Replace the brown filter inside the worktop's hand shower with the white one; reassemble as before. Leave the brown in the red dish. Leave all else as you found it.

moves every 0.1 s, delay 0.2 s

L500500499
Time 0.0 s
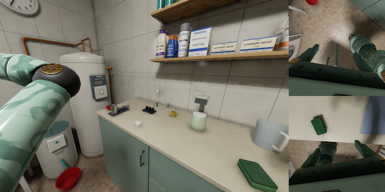C516 R625552291500600500592500462110e625526224 L378551303500600499593500462110e448513312 E522516

hold
R500499499 L500498497499498500500
L500496492497494501500
L499495487494489502500
L500493484492485502500
L501490480490481503500
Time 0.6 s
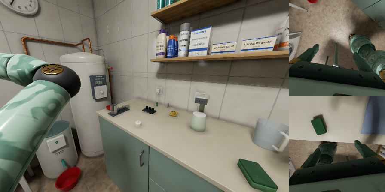C516 R625552291500600500592500462110e625526224 L378550302499600497594500466110e448513312 E522516

L503486476489478505500
L505482473487473507500
L508479471485468509500
L512475470484464512500
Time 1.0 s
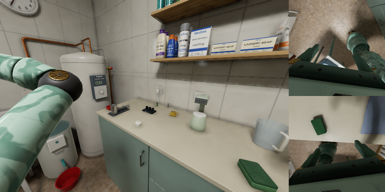C516 R625552291500600500592500462110e625526224 L378546293497598482600502494110e447517314 E522516

L517472471483461515500
L523468472482457519500
L529465476482454524500
L535463481481451529500e496521507
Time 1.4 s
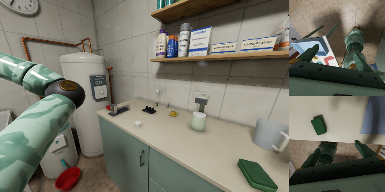C516 R625552291500600500592500462110e625526224 L384535281495590457587525543110e446524318 E522516

L542463487481449534500e497524507
L551464493480447541500e495527507
L558468502480446547500e494529506
L564473510479445553500e493529504
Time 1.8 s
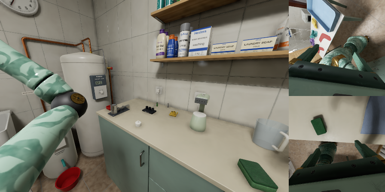C516 R625552291500600500592500462110e625526224 L399519272500573432519567572110e444534321 E522516

L570480518478448558500e492531503
L572486525478456557500e492528502
L568489528482472545500e493519501
L560489526486489527500e494507500
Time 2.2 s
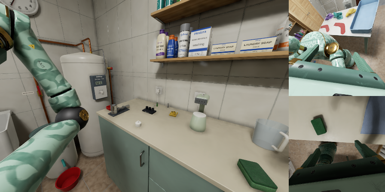C516 R625552291500600500592500462110e625526224 L427507277511553416419554524110e441547323 E522516

R499499499 L555490523488499512500e496498500
L555495519491501501500e494495499
L557504512498501491500e494489499
L554512502509501481500e494482498
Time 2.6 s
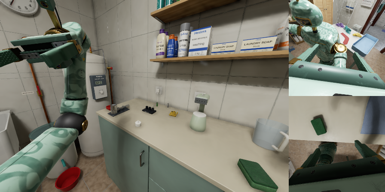C516 R625552291500600500592500462110e625526224 L454502288508538408401510496110e439551323 E522516

L548518495518503475500e493478497
L540521493522506473500e491477496
L535525497525510473500e490477495
L530527502526513474500e492478495
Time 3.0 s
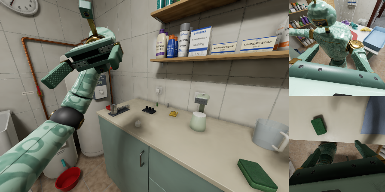C516 R625552291500600500592500462110e625526224 L478507290514544411405532501110e437545322 E522516

L525528505526516476500e491479494
L521529509527518479500e490479493
L516529512527520481500e490480493
L511528515525522484500e491484493
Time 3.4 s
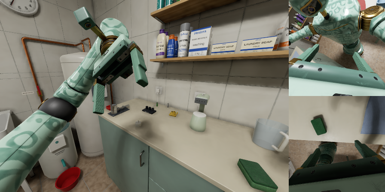C516 R625552291500600500592500462110e625526224 L491520291519568429426558535110e433536320 E522516

L507527518524524487500e491485493
L504524520522524490500e491484492
L500522520521524492500e491485492
L498521521520524494500e492488493
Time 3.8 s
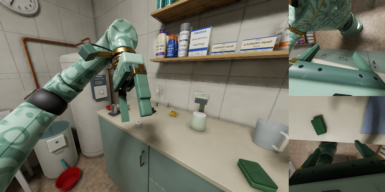C516 R625552291500600500592500462110e625526224 L497533297518586452459551576110e429528317 E522516

L495519521517523496500e492489493
L493517520515523498500e492490493
L492516519514522500500e493490493
L491514517512521501500e492491493
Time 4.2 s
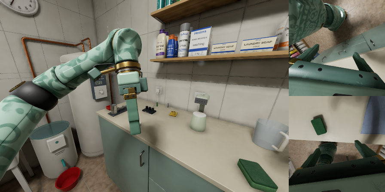C516 R625552291500600500592500462110e625526224 L496542307513595472495528596110e426523314 E522516

L490512516511520501500e493493494
L491509515509517501500e494494495
L492508513507515502500e495494495
L492507511507513503500
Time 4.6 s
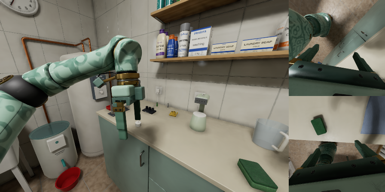C516 R625552291500600500592500462110e625526224 L493549315507599488527510596110e422519311 E522516

L492505509506511502500
L494504507504509502500
L495503505503507502500
L497502503502505501500
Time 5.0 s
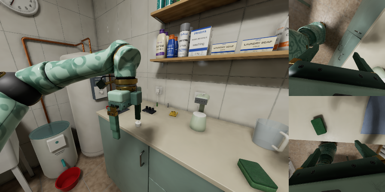C516 R625552291500600500592500462110e625526224 L489552320502600497546502589110e420517310 E522516

hold
L499500500
L499499500500500500500
hold
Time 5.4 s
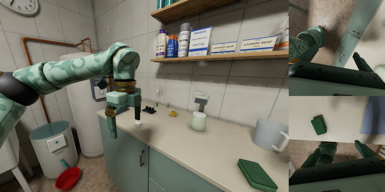C516 R625552291500600500592500462110e625526224 L488553322500600500553500585110e419517309 E522516

L500499499
hold
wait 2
L500499498
hold
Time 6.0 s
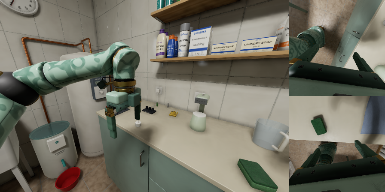C516 R625552291500600500592500462110e625526224 L488553322500600500553500585110e419517309 E522516

hold
hold
B501501500
B502504499
B503509498
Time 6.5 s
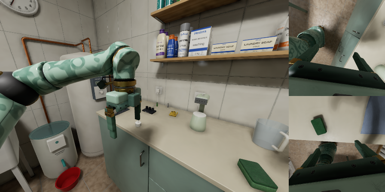C516 R625552291500600500592500462110e625526224 L488553322500600500553500585110e419517309 E522516

B505513496
B508517495
B509521495
B510525494
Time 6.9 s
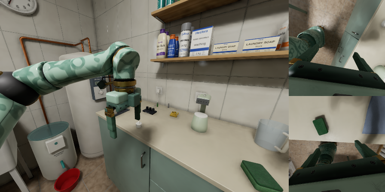C516 R625552291500600500592500462110e626526224 L488553322500600500553500585110e420517308 E522516

B512528493
B514531492
B516535491
B517538490
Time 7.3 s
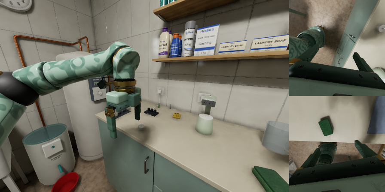C516 R625552291500600500592500462110e626526223 L488553322500600500553500585110e420517308 E522516

B518541490
B519544489
B520546488
L500500500 B521549487
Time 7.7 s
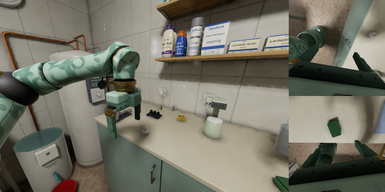C516 R625552291500600500592500462110e625526224 L488553322500600500553500585110e419517309 E522516

B522550487
B523552487
B524554486
B524554486
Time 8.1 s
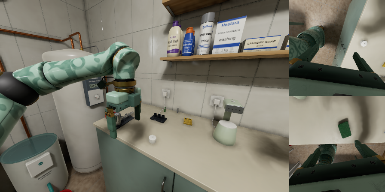C516 R625552291500600500592500462110e627526223 L488553322500600500553500585110e421517307 E522516

B524556486
B524555486
B525556485
B525555486
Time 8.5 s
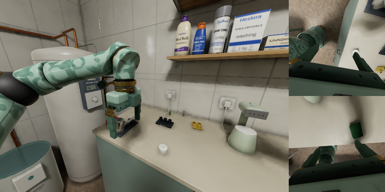C516 R625552291500600500592500462110e627526223 L488553322500600500553500585110e421517306 E522516

B525556486
B524555486
B523554486
B523552487
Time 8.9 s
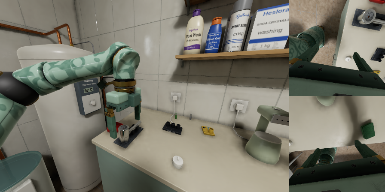C516 R625552291500600500592500462110e627526222 L488553322500600500553500585110e421517306 E522516

B522551487
B522549487
B520546488
B519545489
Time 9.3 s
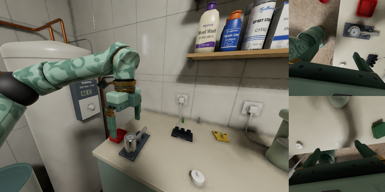C516 R625552291500600500592500462110e627526223 L488553322500600500553500585110e421517307 E522516

B518542489
B518539490
B516536491
B514533492
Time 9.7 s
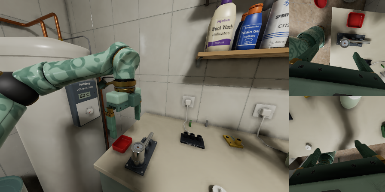C516 R625552291500600500592500462110e627526223 L488553322500600500553500585110e421517307 E522516

B512529492
B511525493
B510522495
B508518496
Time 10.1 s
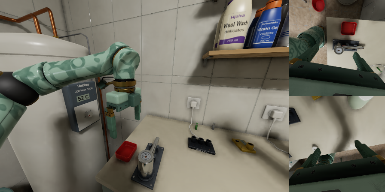C516 R625552291500600500592500462110e626526223 L488553322500600500553500585110e420517308 E522516

B506514496
B504510497
B502506499
hold
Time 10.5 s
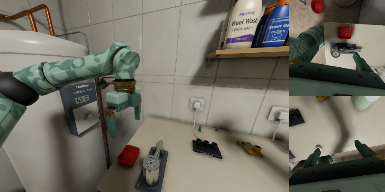C516 R625552291500600500592500462110e626526224 L488553322500600500553500585110e420517309 E522516

hold
hold
hold
hold
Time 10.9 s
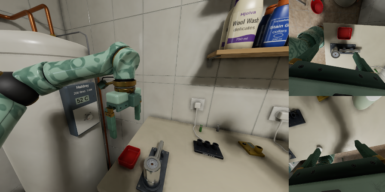C516 R625552291500600500592500462110e625526224 L488553322500600500553500585110e419517309 E522516

E497504
E481524
E456554
E431584
E417601
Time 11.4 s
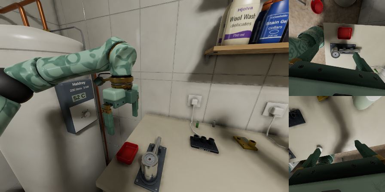C517 R624552294500600500593500464110e625525227 L486553321500600500551500586110e418516307 E521518

E420598
E440574
hold
hold
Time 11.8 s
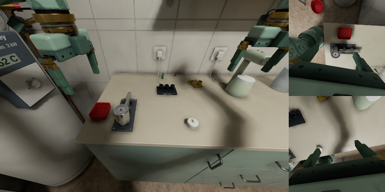C542 R592541333500600500600500499110e617515271 L453542311500600500518500598110e394506274 E501543

hold
hold
hold
hold
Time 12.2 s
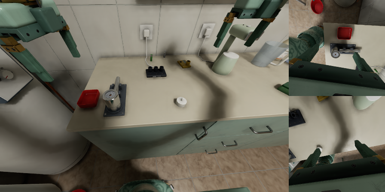C548 R583539341500600500600500507110e613512281 L447540308500600500510500599110e391503266 E496549

hold
R492500497500498500470 L496502507501502501460
R483501494500497500500 L491505515501504503460
R471503491500495500500 L484509526501507505465
R462504488500493500500 L479512535502509506500
R455504486500493500500 L476514541503510507500
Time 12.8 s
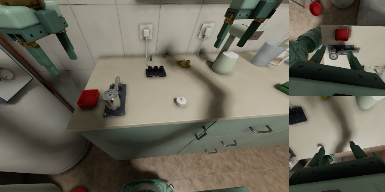C548 R580539340500600500600500509080e612513282 L445541311498600501513499599070e391503267 E496549

R450504485500492500500 L474514545504512508500
R449505485500492500500 L472515547504512509500
R449505484500493501500 L472515548503512509500
R449505484500493501500 L473515548503512509500
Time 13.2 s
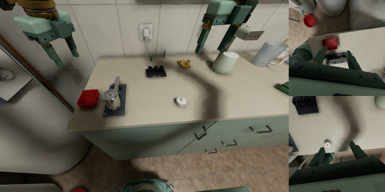C548 R558541333501600500598499522080e607514286 L433548331487599506531498595060e395504271 E496549

R449505485500492500500 L474515547504512508500
R449505485500492500500e467507518 L476513543504512508500
R449505484500493501500e462513520 L479511538504510507500
R450505484500493501500e461516518 L484508529503507505500
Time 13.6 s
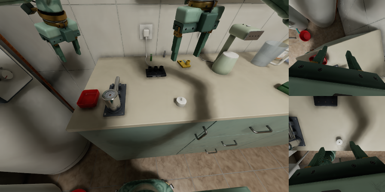C548 R535544327501600500594499533080e596516294 L422555352477596513547499588060e403507279 E496549

R450505485500493501500e457512515 L490505518502505504500
R449505484500492500500e455509511 L495502509
R449505484500492500500e453509508
R449505484500493501500 L500499499
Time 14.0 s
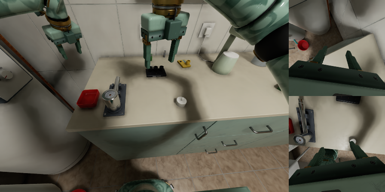C548 R513546320500600500590500543080e578521302 L416558363472594518556501583060e408511284 E496549

R449506485500493501500
R449506485500492500500
R451507485500492500500
R457509487500493501500
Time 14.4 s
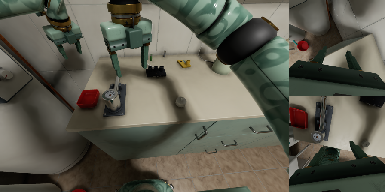C548 R490549314500600500585500553080e558523304 L416558363472594519556500583060e409512284 E496549

R465513489501493501500
R477519493501493501500
R487523496500493501500
R494522498500494500500
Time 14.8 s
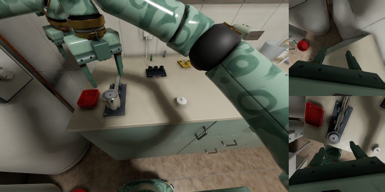C548 R472554308501600500578500563080e540525301 L416558363472594519556500583060e409512284 E496549

R499518500500495500500
R500509500
hold
hold
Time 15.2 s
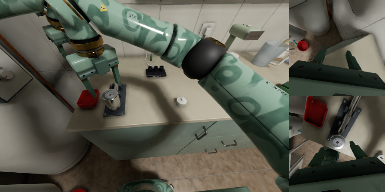C548 R470563308500600499573500569080e538531301 L416558363472594519556500583060e409512284 E496549

hold
hold
R501499499
hold
R501499499
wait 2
R500508500501497500500
R500517501501493500500
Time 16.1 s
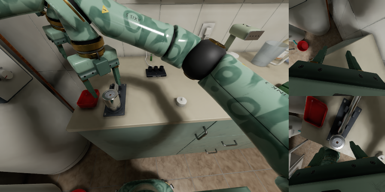C548 R470563308500600500573500569080e538532302 L416558363472594519556500583060e409512284 E496549

R500526501500489500500
R500531501500486500500
R500527500500488500500
R501518499500491500500
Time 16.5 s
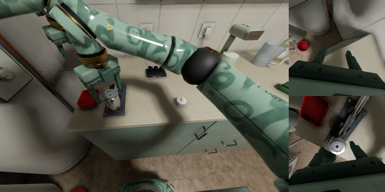C548 R470572308500600500563500577080e539537302 L416558363472594519556500583060e409512284 E496549

R501509499500495500500
hold
R500500500
R500499500500500500468
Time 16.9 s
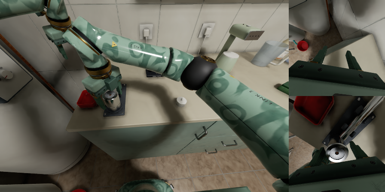C548 R470579308500600500554500584080e540542303 L416558363472594519556500583060e409512284 E496549

R500499499
hold
hold
hold
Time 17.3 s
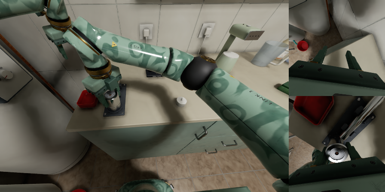C548 R470579308500600500554500584058e540542303 L416558363472594519556500583060e409512284 E496549

hold
R500499499500489500500
R500499499500475500500
R500499499500461500500
R500499499500450500500
R500499500500446500500
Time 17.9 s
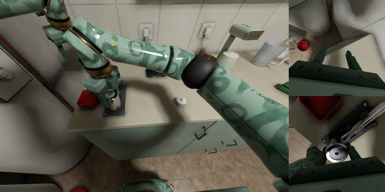C548 R470579308500600500532500595058e540541303 L416558363472594519556500583060e408512284 E496549

R500499500500446499500
R500499500500446499500
R500499499500446500500e501492500
R500499499500446500500
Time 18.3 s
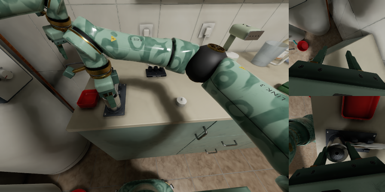C548 R470579308500600500453500588058e541535303 L416558363472594519556500583060e409512284 E496549

R500499500500447499500
R500499500501447499500
R500499500501446500500
R501499500500447500500
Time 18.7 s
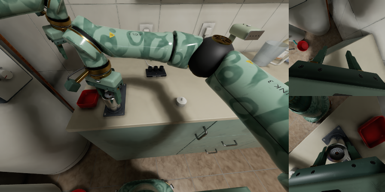C548 R470578308500600499403500525058e542531303 L416558363472594519556500583060e409512284 E496549

R501499500500447500500
R500499500501446500500e500494499
R500499500501445500500
R500499500501446500500
